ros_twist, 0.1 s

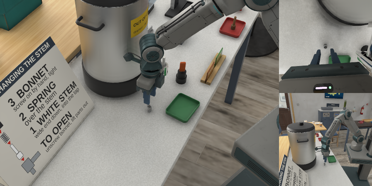R 470 319 76, 0 -1 -100, 36 -93 1, 33. Camera -207 962 1105, 51 -45 -73, -66 -76 1

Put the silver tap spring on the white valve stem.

twist: {linear: {x: -0.001, y: 0.005, z: -0.043}, angular: {x: 0.00, y: 0.00, z: 0.00}}
gripper: {position: 0.033}
